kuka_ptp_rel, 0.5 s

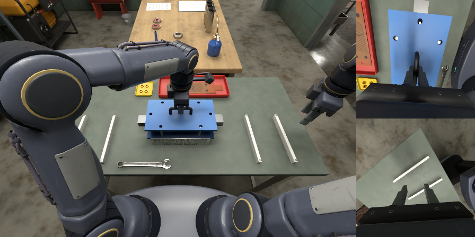R joints 11 3 -13 94 -18 76 -81, 361 -430 1015, 0 0 -100, -87 50 0, 45. L joints -45 34 -11 90 -11 69 -50, 420 -11 973, 0 0 -100, -100 0 0, 11. Torso joints 450. Base. Head 0 55. Camera 45 -1 1452, 57 0 -82, 0 -100 0

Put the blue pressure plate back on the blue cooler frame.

L: PTP_REL {A1 0.64, A2 1.20, A3 0.05, A4 2.06, A5 -0.19, A6 -3.34, A7 0.18}
L: GRIP(0.0)
